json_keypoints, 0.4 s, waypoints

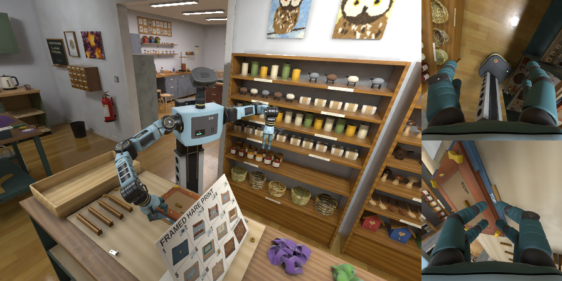R 422 -421 86, -15 49 -86, -2 -87 -49, 14, tips 18 -15 131, 19 15 131, -19 15 131, -19 -14 131. L 318 368 216, 0 0 -100, 67 -74 0, 112, tips 19 66 131, 19 -66 131, -19 -66 131, -19 66 131. Base. Camera 1117 -620 787, -75 50 -42, 54 84 4
{"right": {"points": [439.8, -480.0, 188.7, 422.2, -406.3, 94.1, 421.6, -435.9, 77.3], "thumb": [18.5, -15.2, 131.4], "index": [18.6, 15.0, 130.9], "middle": [-18.6, 14.8, 130.9], "ring": [-18.6, -14.3, 131.0]}, "left": {"points": [318.2, 368.5, 335.6, 362.2, 319.4, 215.7, 273.9, 417.1, 215.6], "thumb": [18.6, 66.1, 131.0], "index": [18.6, -66.1, 131.0], "middle": [-18.6, -66.1, 131.0], "ring": [-18.6, 66.1, 131.0]}, "base": [0.0, 0.0, 0.000]}

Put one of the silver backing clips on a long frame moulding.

{"right": {"points": [453.8, -564.2, 199.3, 460.4, -517.0, 87.9, 441.9, -544.6, 80.3], "thumb": [18.5, -15.7, 131.4], "index": [18.6, 15.8, 131.0], "middle": [-18.6, 15.7, 131.2], "ring": [-18.6, -14.8, 131.2]}, "left": {"points": [318.5, 368.7, 335.5, 362.4, 319.6, 215.6, 274.1, 417.3, 215.5]}}
